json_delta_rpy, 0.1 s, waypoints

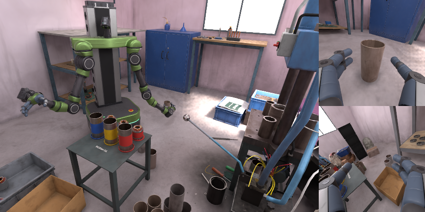R 479 -599 606, 99 -9 -14, -13 -94 -31, 95, tips 0 -57 146, 12 56 147, -12 56 147. L 31 681 134, -95 30 -8, 30 95 0, 89, tips 0 54 145, 12 -53 147, -12 -53 147. Base. Camera 1638 -505 1119, -75 49 -45, 53 85 4

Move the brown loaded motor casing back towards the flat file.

{"right": {"position": {"x": 0.3, "y": -0.5, "z": -0.8}, "thumb": {"thumb_x": 0.0, "thumb_y": -0.2, "thumb_z": 0.0}, "index": {"index_x": 0.0, "index_y": -0.7, "index_z": 0.0}, "middle": {"middle_x": 0.0, "middle_y": -0.1, "middle_z": -0.1}}, "left": {"position": {"x": -3.1, "y": 2.3, "z": -0.4}, "rotation": {"roll": -0.1, "pitch": -0.2, "yaw": -0.1}, "thumb": {"thumb_x": 0.0, "thumb_y": 0.3, "thumb_z": 0.0}, "index": {"index_x": 0.0, "index_y": -0.6, "index_z": -0.6}, "middle": {"middle_x": 0.0, "middle_y": -0.7, "middle_z": -0.8}}, "base": {"forward": 0.1, "left": -0.5, "turn_left": 0.0}}
